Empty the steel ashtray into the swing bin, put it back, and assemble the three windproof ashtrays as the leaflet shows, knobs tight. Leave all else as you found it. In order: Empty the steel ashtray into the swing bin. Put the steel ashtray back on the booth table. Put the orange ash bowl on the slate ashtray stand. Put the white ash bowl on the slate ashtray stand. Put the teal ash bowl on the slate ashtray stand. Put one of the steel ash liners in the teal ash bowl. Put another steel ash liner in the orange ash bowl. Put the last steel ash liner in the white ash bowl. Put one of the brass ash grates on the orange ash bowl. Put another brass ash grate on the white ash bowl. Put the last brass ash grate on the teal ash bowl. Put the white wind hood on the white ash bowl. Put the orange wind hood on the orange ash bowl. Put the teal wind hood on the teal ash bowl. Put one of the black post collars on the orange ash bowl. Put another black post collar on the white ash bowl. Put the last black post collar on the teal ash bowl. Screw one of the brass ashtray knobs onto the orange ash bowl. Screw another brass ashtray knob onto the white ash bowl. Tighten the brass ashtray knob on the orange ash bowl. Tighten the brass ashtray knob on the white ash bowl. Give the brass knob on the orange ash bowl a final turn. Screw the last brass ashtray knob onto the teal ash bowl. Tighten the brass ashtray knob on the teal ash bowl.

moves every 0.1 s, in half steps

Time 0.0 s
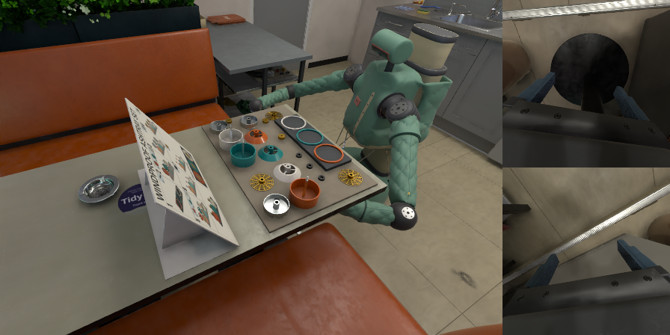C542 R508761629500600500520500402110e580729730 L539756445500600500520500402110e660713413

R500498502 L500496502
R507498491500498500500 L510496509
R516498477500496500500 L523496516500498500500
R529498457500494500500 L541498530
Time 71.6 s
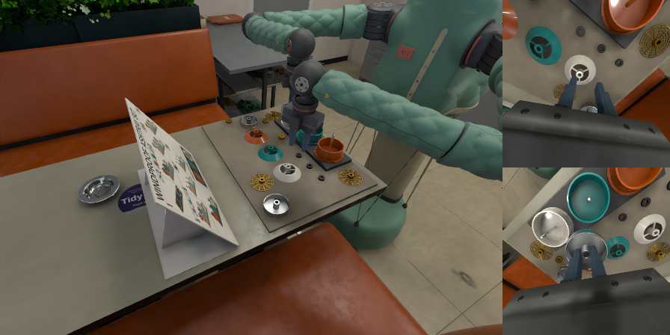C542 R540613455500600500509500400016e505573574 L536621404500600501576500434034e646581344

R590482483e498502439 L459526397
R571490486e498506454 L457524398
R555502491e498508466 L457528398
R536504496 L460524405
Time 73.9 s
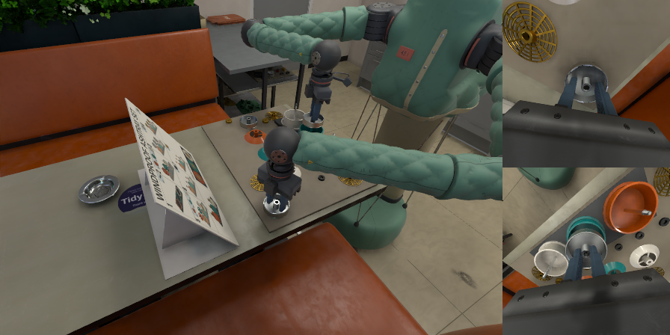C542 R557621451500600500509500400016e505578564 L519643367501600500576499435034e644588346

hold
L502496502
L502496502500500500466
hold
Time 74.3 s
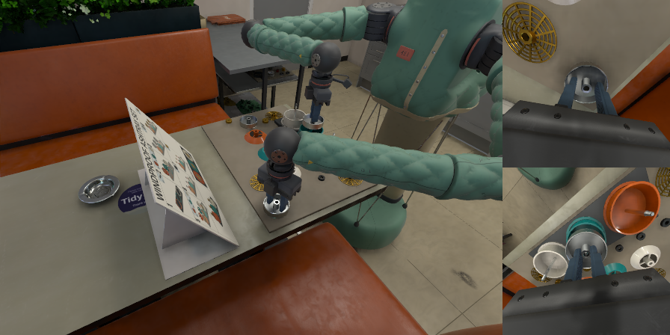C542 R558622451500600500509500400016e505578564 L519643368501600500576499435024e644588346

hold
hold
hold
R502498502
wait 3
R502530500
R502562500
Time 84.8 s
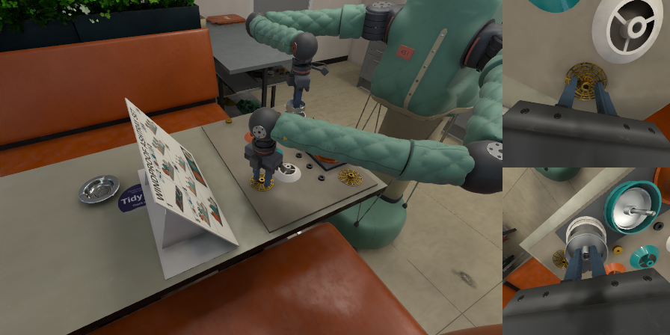C542 R545622476500600500509500400016e509577596 L510646394500600500576500434034e631590355

L502498500500500500466
R504496499
hold
hold
hold
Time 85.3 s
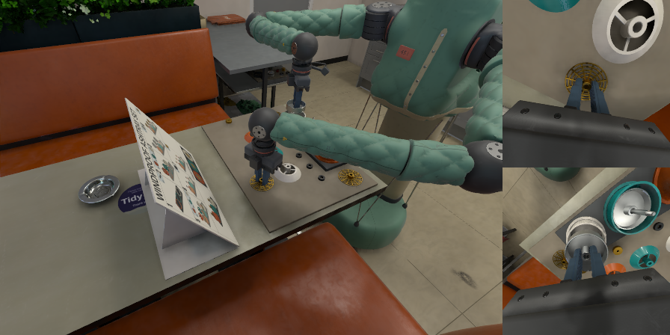C542 R545622476500600500509500400016e509577596 L509646394500600500576500434016e631590355

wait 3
R502530500 L504480499
R502564500e503528495 L509462503
R504574501 L531448515
R504554501 L556444531e521484482
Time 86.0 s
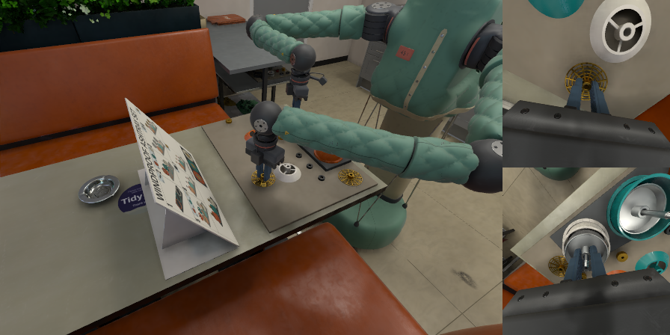C542 R545631476500600500509500400016e510581597 L510641394500600500576500435016e632588354

R504534501 L573444539e531484477
R504520499500500500518 L582444545e535488476
R502508500 L587452546e535494478
L587454548e533492480
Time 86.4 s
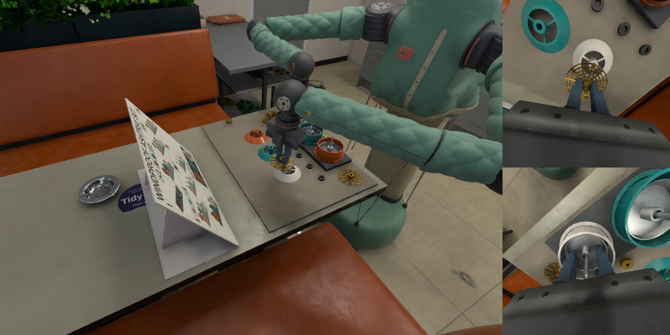C542 R545638476500600500509500400034e510584597 L528629403499600500576500434016e641584347

R502498500 L585456549e532496483
R502494500 L587458546e532494483
R504480499 L589458550e532492483
R504460499 L589462550
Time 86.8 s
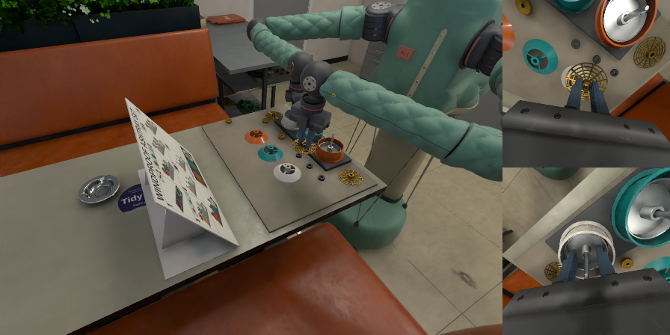C542 R545638476500600500509500400034e510583597 L543622411499600500576500435016e649581342

R504438497 L591464550
R502424500 L589468548
R498404502 L578474542
R491402510e498456498 L564482534
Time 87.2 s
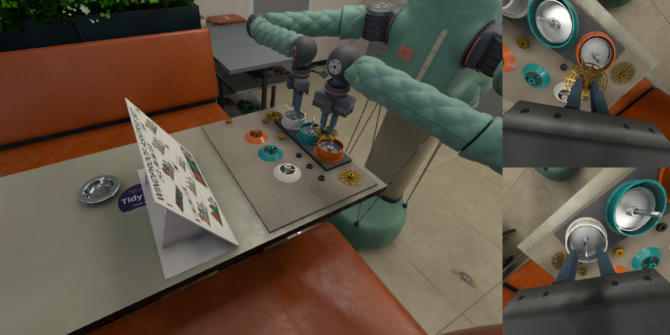C542 R545622476500600500509500400034e510577597 L563615422499600500576500435016e655580339

R469444532e508470533 L547494527
R446498555 L536504520
R438544567 L520506513
R440562565
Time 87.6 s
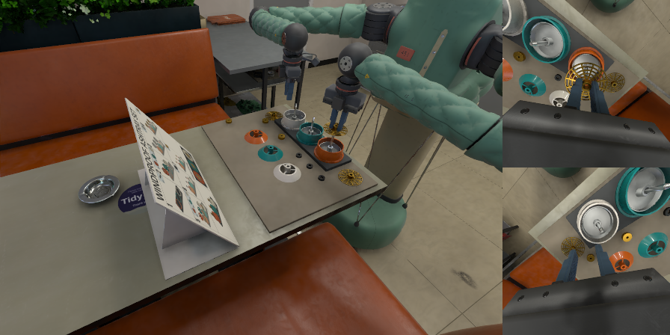C542 R535619486500600500509500400034e514574610 L570615426500600500576500434016e657581338

R454564550
R464554538
R474542527
R481532521
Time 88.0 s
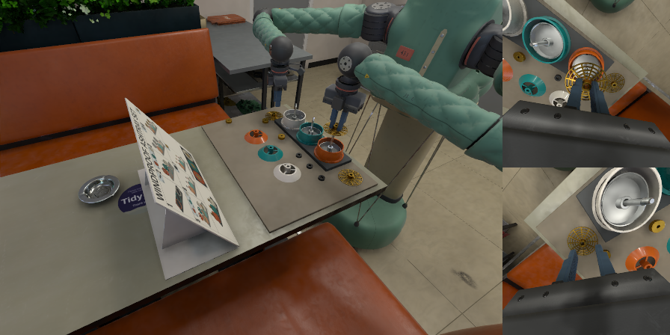C542 R527631495500600500509500400034e519578621 L570615426500600500576500435016e658581338

R492516513
R499504506
hold
hold
hold
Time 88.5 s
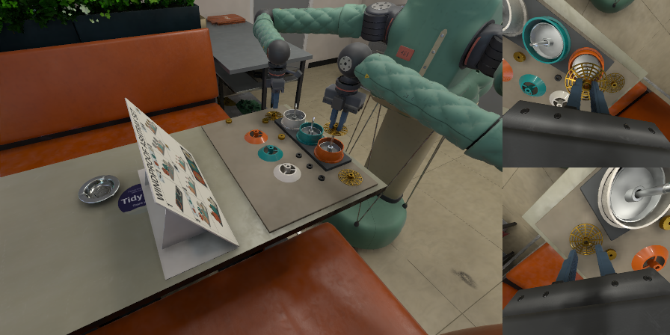C542 R525633497500600500509500400034e520579623 L570615426500600500576500434016e658581338

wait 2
R502526500e497506492 L502510500
R502554500 L502522500500498500500
R504558499 L502528500e500514502
R504540499 L502526500
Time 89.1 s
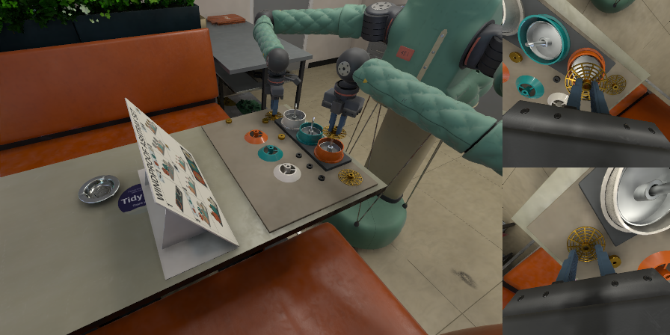C542 R525642497500600500509500400034e520581623 L570619426500600500576500435016e658583338

R504520499 L504526501
R504508501 L504526501
L504514499
R502498500 L504504499
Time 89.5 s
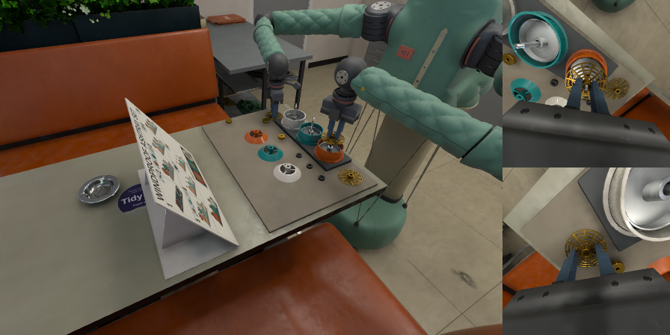C542 R526645497500600500509500400034e520582623 L570624426500600500576500435016e659585339

hold
R502498500500500500466
hold
hold
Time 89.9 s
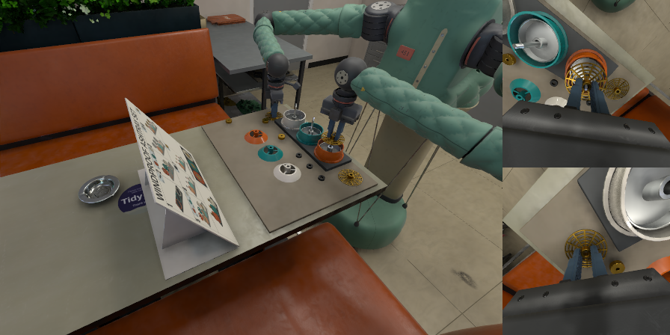C542 R525645497500600500509500400016e520582623 L570624426500600500576500435016e659585338

hold
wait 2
R504478499 L502522500
R504456499 L502546500
R507428493 L504546499
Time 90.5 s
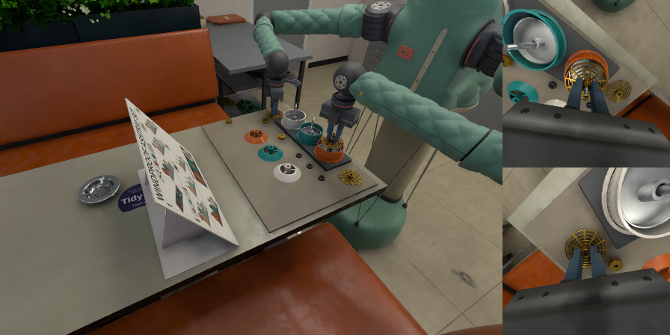C542 R525642497500600500509500400016e520581623 L570629426500600500576500435016e659588339

R514408486 L504530499500500500518
R528400475 L502512500
R540402463
R552416447e467474424
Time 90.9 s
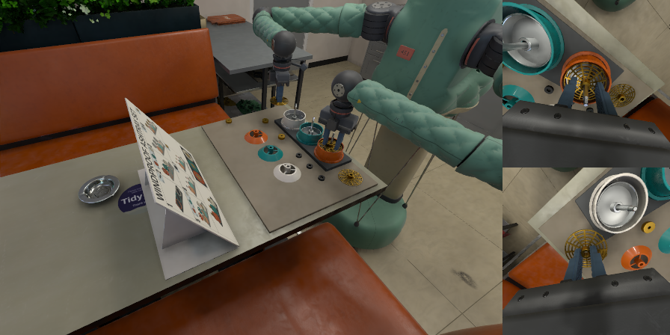C542 R530623492500600500509500400016e517576617 L570633426500600500576500435034e660590339

R561432437e466480406 L502496500
R559456440e471492410 L502482500
R552478449e477502425 L502464500
R540498463500500500500 L502444502
